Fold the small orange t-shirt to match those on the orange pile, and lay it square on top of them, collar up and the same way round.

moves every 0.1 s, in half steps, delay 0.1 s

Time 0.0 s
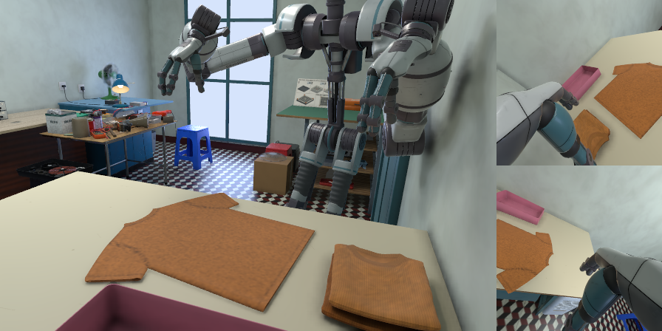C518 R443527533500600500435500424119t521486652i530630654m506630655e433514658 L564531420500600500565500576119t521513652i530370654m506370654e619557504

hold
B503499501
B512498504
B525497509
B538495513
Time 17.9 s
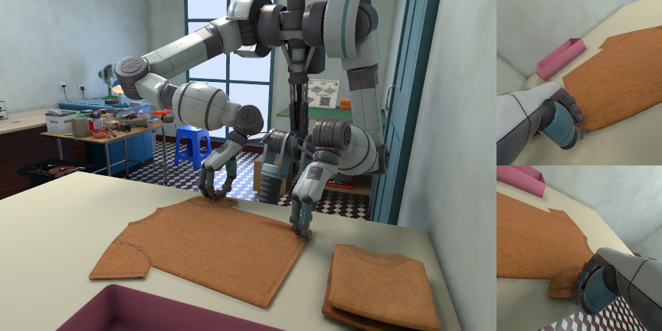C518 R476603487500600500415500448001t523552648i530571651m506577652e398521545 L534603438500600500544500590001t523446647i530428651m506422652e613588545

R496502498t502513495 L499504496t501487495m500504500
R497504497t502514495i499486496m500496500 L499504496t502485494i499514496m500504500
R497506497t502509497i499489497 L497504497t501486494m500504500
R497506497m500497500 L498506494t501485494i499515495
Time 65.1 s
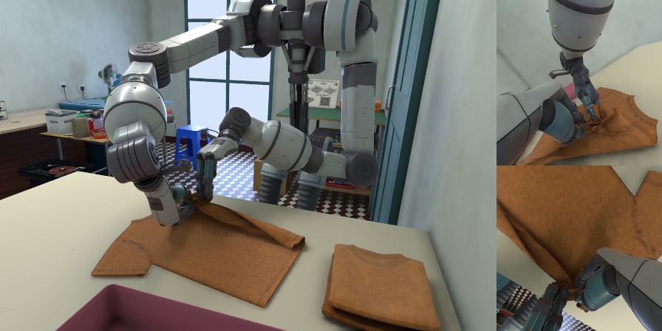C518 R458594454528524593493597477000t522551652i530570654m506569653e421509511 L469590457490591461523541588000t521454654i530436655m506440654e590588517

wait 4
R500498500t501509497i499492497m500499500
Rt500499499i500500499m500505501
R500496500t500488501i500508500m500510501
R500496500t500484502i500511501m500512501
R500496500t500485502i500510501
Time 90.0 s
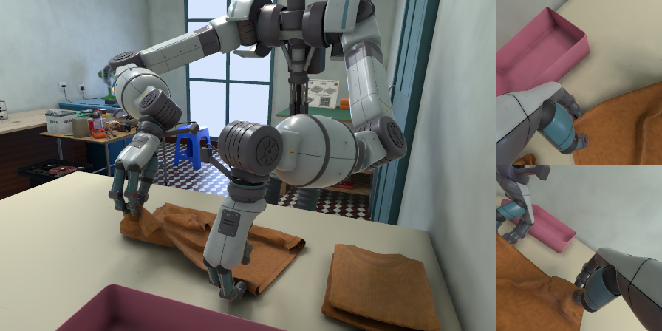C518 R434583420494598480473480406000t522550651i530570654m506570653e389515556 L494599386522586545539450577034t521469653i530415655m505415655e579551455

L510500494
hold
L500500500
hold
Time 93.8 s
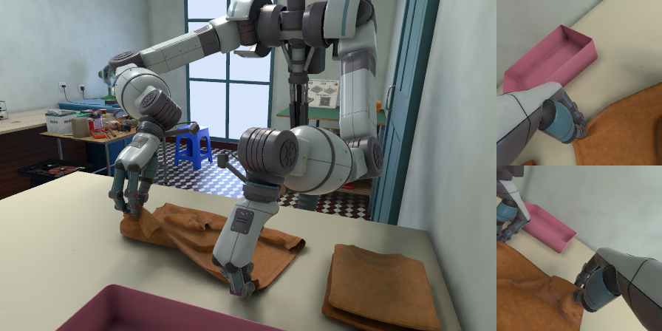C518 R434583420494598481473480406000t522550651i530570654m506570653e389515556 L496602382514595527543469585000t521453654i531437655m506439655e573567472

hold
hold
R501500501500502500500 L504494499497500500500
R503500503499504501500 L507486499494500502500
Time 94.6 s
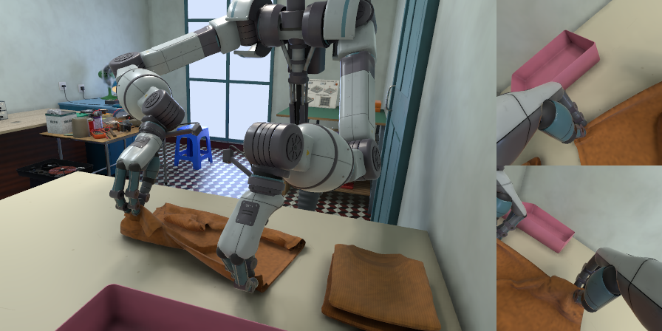C518 R435583421493598480469479407000t522550651i530570654m506570653e390517557 L498599382512597522543475587000t521453654i531437655m506439655e575569475

R505500506497506503500 L514480506487500506500
R505500506496508501500 L516482509487498506500
R505500506496508501500 L516484512487498506500
R507502505496506501500e503504497 L515488514485498508500
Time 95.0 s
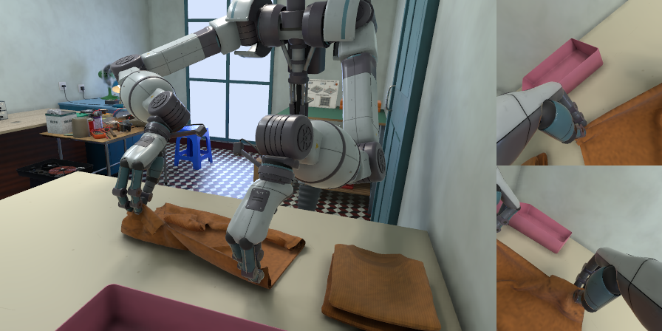C518 R436582422491597477465476409000t522550651i530570654m506570653e391519557 L501595383507599514544484589000t521453654i531437655m506439655e580572478

R505500506499506501500e503502497 L513490515485498508500
R504500504499506501500e503506497 L513492515487496506500
R504500504499506501500e503508500 L513492515488498505500
R503502503499504501500 L511496512493498504500
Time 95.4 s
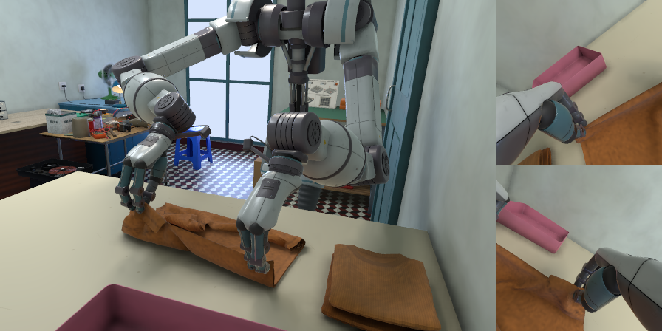C518 R437582423489596476461474412000t522550651i530570654m506570653e391520557 L503592385502600504543496590000t521453654i531437655m506439655e586576485

R501498501 L508496506
L501498501499500501500
L500502500
hold
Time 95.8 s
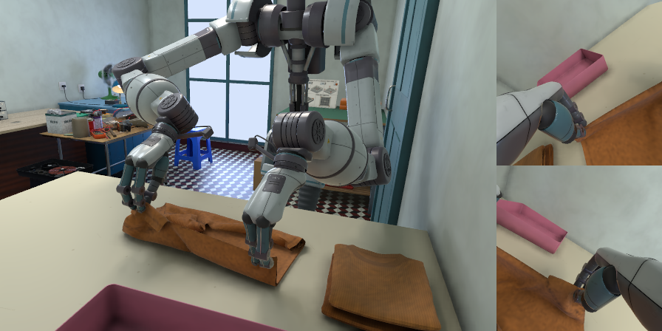C518 R437582424488596475460473412000t522550651i530570654m506570653e392521557 L505591387500600500542500591000t521453654i531437655m506439655e589577488

R500500500
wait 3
R504500507496504501500 L503500503496498501500
R509502513494506502500 L505500509491498502500
R513504521493508504500 L508502515490498504500
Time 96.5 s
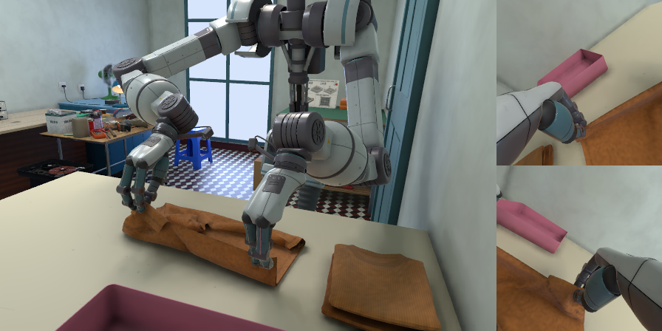C518 R438582424488596475459472413000t522550651i530570654m506570653e392521558 L505591387500600499542501591000t521453654i531437655m506439655e589578488

R513502523491508505500 L508502515488496505500
R514506525490510506500 L508504515487496506500
R514510525490510506500 L506506519484496506500
R517510525490512506500e511524509 L509506519483496507500
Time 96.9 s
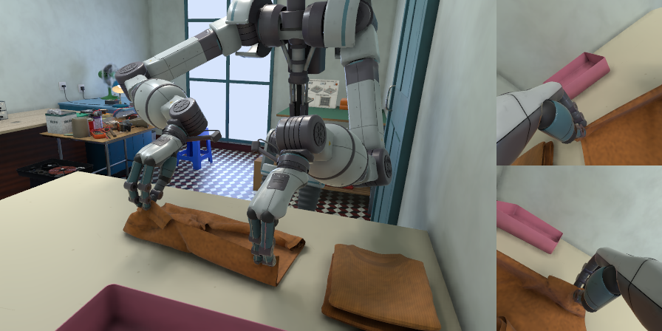C518 R440583428483594470455466418000t522550651i530571654m506570653e393526560 L506592389497600491539510591000t521453654i531437655m506439655e593581495

R517510528487512506500e511524509 L509506519483496507500
R517512528488512508500 L509506519483496507500
R517518528488512508500 L509510519483496507500
R516518524490512509500 L507510517483496507500
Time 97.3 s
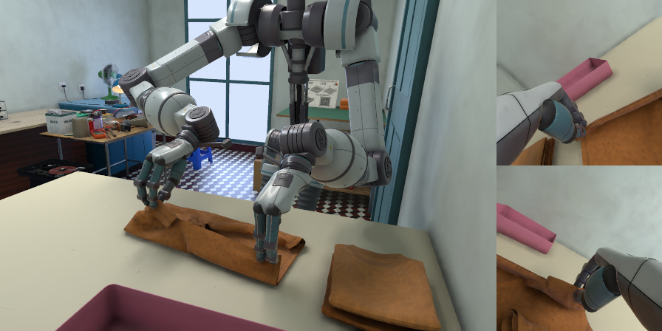C518 R443585434477590464450457424000t522551651i530571654m506570653e395531562 L508593392492597479536522591000t521453654i531437655m506439655e597584505

R516524524490512509500 L507514517481496506500
R514526522491512508500 L507516517483496505500
R514528522491512508500 L509518516483496505500
R512528519491510508500e520526498 L508516515486498505500
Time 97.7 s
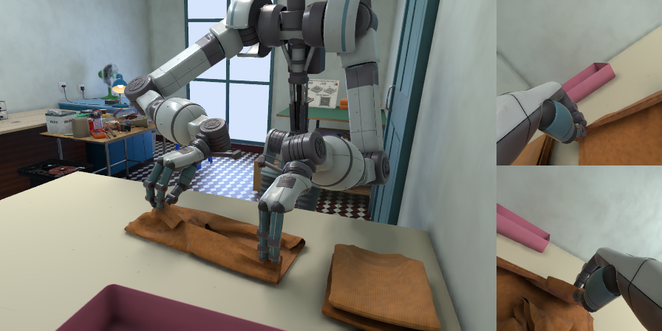C518 R446589438469586460447449432000t522551651i530571654m506570653e400539564 L509595396488594467532535588000t521453654i531437655m506439655e600587516

R512530516493508507500 L505518514486498505500
R508524512493508507500 L505514512488498505500
R508522512494508505500 L504516510490498504500e511502528
R505514509 L502508506e512500511
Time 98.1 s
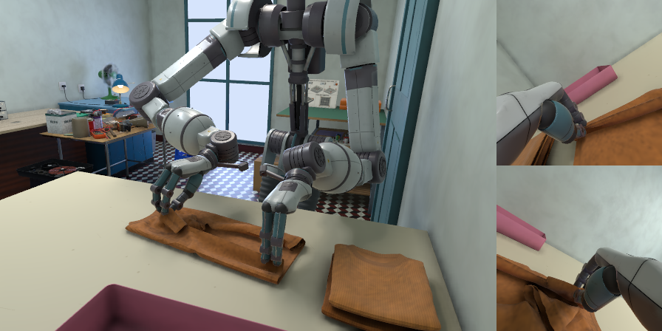C518 R447595441462582457445443439000t522551651i530571654m506570653e404544563 L510598398486590458529544585000t521453654i531437655m506439655e601589525

Le507500502
hold
hold
hold
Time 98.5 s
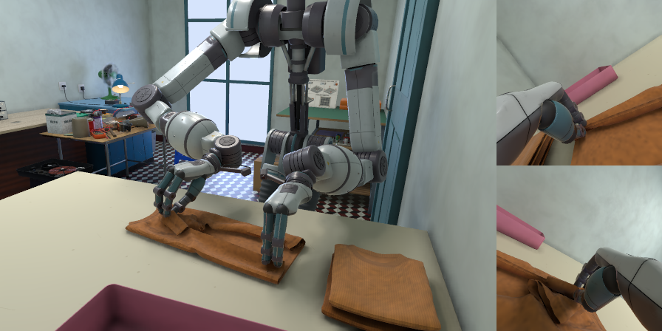C518 R448596443460581457445441441000t522551651i530571654m506570653e405546563 L511599399485588456528547584000t521453654i531437655m506439655e603589526

hold
R497504497 L500502500i498512496
R496508496t500505499i500494499m500499500 Lt501485495i498509497m500503498
R496510496t500494501i500502500m500505501 L501502501t501493498i499500499m500497500
Rt499492502i500503501 L503498503t501495499i500497500
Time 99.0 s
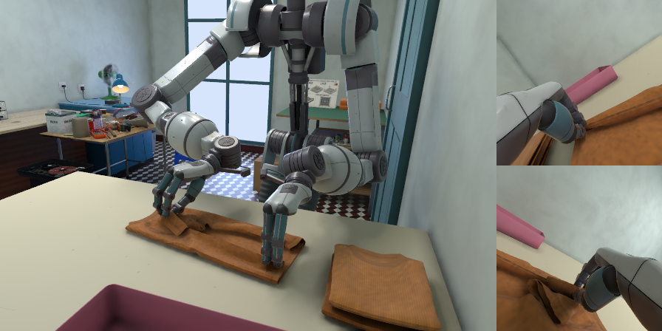C518 R447597442460581457445441441000t522550651i530571654m506570653e405546563 L511599399485588456528547584000t521453654i530437655m506439654e603589526

R501500501t499488502i500508501m500508501 L504496507t501500499i500495499m500493500
R505496506t500493502i500504501m500502501 L505492509t501498499i500499499m500496500
R505492509t500494501i500505500m500504501 L505490512t501502500i500496499m500494500
R506486510t500499500i500501500m500500501 L505486509t501502500m500498500
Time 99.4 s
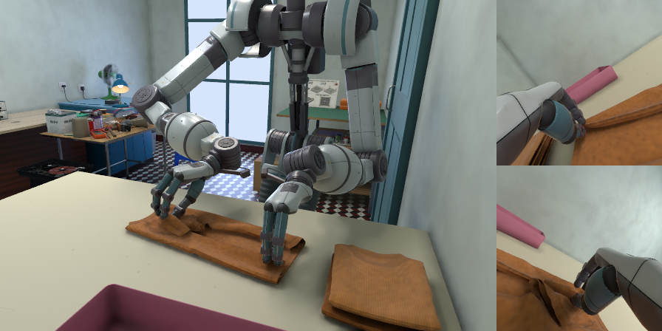C518 R448597442460581457445441441016t521540653i530577655m506577654e405546564 L511599400485588456529547584000t521452653i530432655m506432654e604589527

R506476510503494497500t500496500i500504500m500504500e483482507 L504482510504498499500t501506500i500494499m500496500
R506472513507488496500t500494500i500506500m500506500e471470512 L504478510510496496500t500508500i500493500m500494500
R503466513509484495500t500490500i500509500m500510500e466464519 L499474511513494497500t500510500i500492501m500491500
R502470514509484492500t500489500i500510500m500511500e468466521 L496476514513494497500t500511500i500490501m500489500
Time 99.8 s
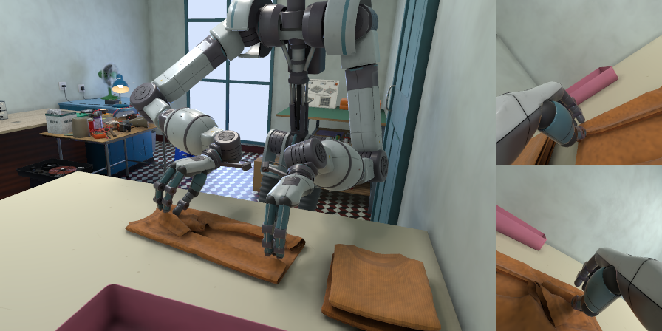C518 R449593444463582457447443438024t521536654i530580655m506580655e403543565 L512595402486590458528544585009t522456653i530427654m506428654e604589527

R501472513509484492500t500491500i500509500m500509500 L491476514513496497500t500511500i500490500m500489500
R501472513510484494500 L488476513513496497500t500511500i500489500m500489500
R499476511510482494500 L487476512514496495500t500510500i500490500m500490500e478496469
R499480511509480495500 L485478513514496495500e485494462
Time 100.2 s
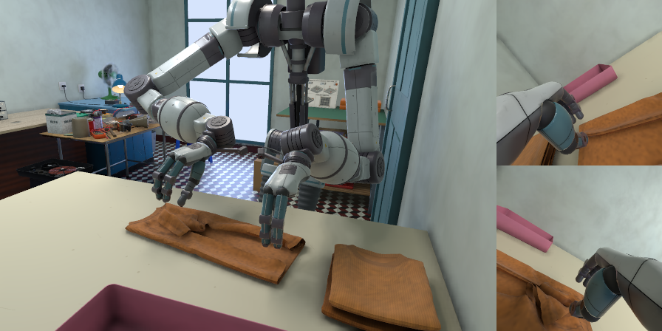C518 R450587447471586459452450428046t521525654i530592655m506592655e396537569 L511590405490593466526536590035t522469653i530414654m506414654e599589524

R494484511510476496500 L481480512514500495500e488492460
R494488514512472495500 L477484513514506495500
R489484512513470497500 L472480511513510494500
R489486515513470497500 L467484514515514492500
